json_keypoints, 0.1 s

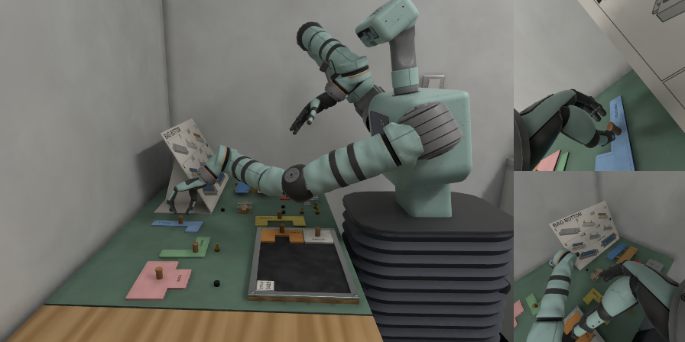R 334 -6 302, 52 50 -70, 39 -86 -33, 81, tips 13 -10 103, 18 89 104, 3 90 105. L 685 0 46, 21 8 -98, -91 -35 -22, 27, tips 13 -20 105, 20 -59 105, 5 -59 105. Base. Camera 403 1002 433, 5 -97 -25, -100 -5 0
{"right": {"points": [271.5, -65.8, 385.1, 314.2, 37.3, 318.1, 353.0, -49.4, 285.0], "thumb": [12.6, -10.3, 103.3], "index": [17.8, 89.0, 104.3], "middle": [3.4, 89.6, 105.3]}, "left": {"points": [659.8, -9.4, 163.0, 663.3, -8.0, 40.8, 705.8, 8.3, 51.1], "thumb": [12.7, -19.6, 104.8], "index": [19.8, -58.7, 105.3], "middle": [5.1, -59.0, 105.1]}, "base": [0.0, 0.0, 0.000]}

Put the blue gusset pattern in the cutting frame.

{"right": {"points": [271.5, -65.6, 385.2, 314.2, 37.4, 318.1, 353.1, -49.3, 285.1]}, "left": {"points": [660.5, -8.7, 147.8, 664.1, -7.4, 25.6, 706.6, 8.8, 35.9], "thumb": [12.6, -19.3, 104.8], "index": [19.8, -58.4, 105.3], "middle": [5.0, -58.6, 105.4]}, "base": [0.0, 0.2, 0.000]}
